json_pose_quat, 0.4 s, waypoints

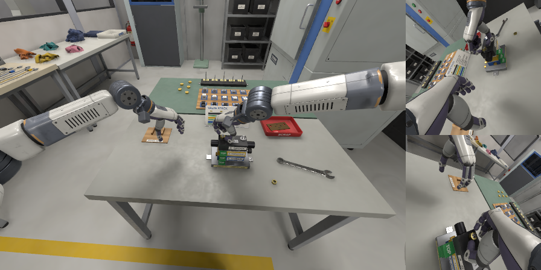R 558 -100 121, -1 0 -100, 81 59 -1, 15, tips 18 26 106, 17 68 108, 7 43 74, -10 40 66, -21 39 60. L 576 103 129, 0 -1 -100, -49 87 -1, 71, tips 15 -4 125, 21 -89 126, 4 -89 126, -12 -90 122, -28 -92 108. Base. Head -2 43. Camera 132 -3 533, 73 -3 -68, -4 -100 0
{"right": {"position": [0.558, -0.100, 0.121], "rotation": [0.003, -0.455, -0.890, 0.003], "gripper": 0.015, "thumb": [0.018, 0.026, 0.106], "index": [0.017, 0.068, 0.108], "middle": [0.007, 0.043, 0.074], "ring": [-0.010, 0.040, 0.066], "little": [-0.021, 0.039, 0.060]}, "left": {"position": [0.576, 0.103, 0.129], "rotation": [0.001, -0.253, 0.967, -0.003], "gripper": 0.071, "thumb": [0.015, -0.004, 0.125], "index": [0.021, -0.089, 0.126], "middle": [0.004, -0.089, 0.126], "ring": [-0.012, -0.090, 0.122], "little": [-0.028, -0.092, 0.108]}, "base": [0.000, 0.000, 0.000], "head": [-0.043, 0.749]}

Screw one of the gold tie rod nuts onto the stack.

{"right": {"position": [0.560, -0.099, 0.120], "rotation": [0.000, -0.212, -0.977, 0.001], "thumb": [0.017, 0.026, 0.106], "middle": [0.007, 0.044, 0.074], "ring": [-0.010, 0.041, 0.065]}, "left": {"position": [0.577, 0.103, 0.129], "rotation": [0.001, -0.253, 0.967, -0.002], "thumb": [0.015, -0.003, 0.125], "middle": [0.004, -0.090, 0.126]}}
